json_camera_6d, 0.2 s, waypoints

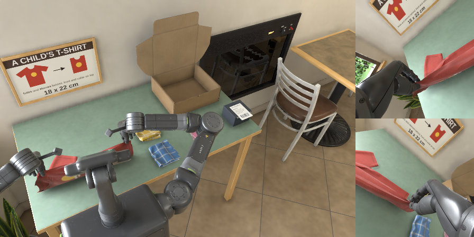R -234 95 1282, -4 72 70, -50 -62 61, 0, tips 15 37 125, 21 50 126, 4 51 126, -13 47 122, -28 49 110. L -545 213 1146, -3 72 70, 50 62 -61, 0, tips 15 -38 126, 22 -52 126, 4 -52 125, -13 -47 122, -27 -49 110. Base. Camera 1157, 4 -70 -71
{"right": {"position": [-0.234, 0.095, 1.282], "rotation": [-0.867, 0.325, -0.377, -0.497, -0.618, 0.610], "gripper": 0.000, "thumb": [0.015, 0.037, 0.125], "index": [0.021, 0.050, 0.126], "middle": [0.004, 0.051, 0.126], "ring": [-0.013, 0.047, 0.122], "little": [-0.028, 0.049, 0.110]}, "left": {"position": [-0.545, 0.213, 1.146], "rotation": [0.867, -0.330, 0.374, 0.498, 0.615, -0.612], "gripper": 0.000, "thumb": [0.015, -0.038, 0.126], "index": [0.022, -0.052, 0.126], "middle": [0.004, -0.052, 0.125], "ring": [-0.013, -0.047, 0.122], "little": [-0.027, -0.049, 0.110]}, "base": [0.000, 0.000, 0.000]}

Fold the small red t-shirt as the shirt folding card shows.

{"right": {"position": [-0.240, 0.086, 1.291], "rotation": [-0.867, 0.321, -0.381, -0.498, -0.589, 0.637], "gripper": 0.000, "thumb": [0.017, 0.057, 0.118], "index": [0.020, 0.040, 0.122], "middle": [0.005, 0.046, 0.123], "ring": [-0.013, 0.047, 0.122], "little": [-0.028, 0.049, 0.110]}, "left": {"position": [-0.552, 0.205, 1.153], "rotation": [0.863, -0.337, 0.377, 0.506, 0.585, -0.634], "gripper": 0.000, "thumb": [0.017, -0.061, 0.117], "index": [0.020, -0.039, 0.121], "middle": [0.004, -0.047, 0.123], "ring": [-0.013, -0.047, 0.122], "little": [-0.027, -0.049, 0.110]}, "base": [0.000, 0.000, 0.000]}
